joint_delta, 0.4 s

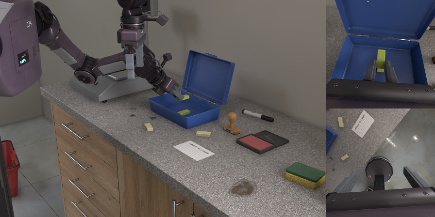R joints 137 13 -122 87 -75 47 156, 506 -73 308, 0 0 -100, 0 -100 0, 110. L joints 25 29 -20 100 -61 -96 121, 580 301 85, 50 51 -71, 71 -70 0, 19. Torso joints 804. Camera 799 -1291 685, -16 91 -37, 99 16 -3

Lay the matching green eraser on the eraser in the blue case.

L529554407471534558549481
